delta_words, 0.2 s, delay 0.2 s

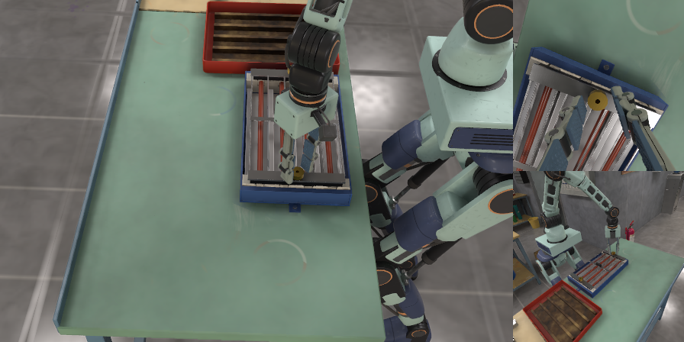R 114 861 772, 0 100 -1, -79 -1 -61, 38. Base. Camera 941, 3 75 66, 100 -4 0

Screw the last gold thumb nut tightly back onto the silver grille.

R right 0 ccw 37 close 23 B500500500
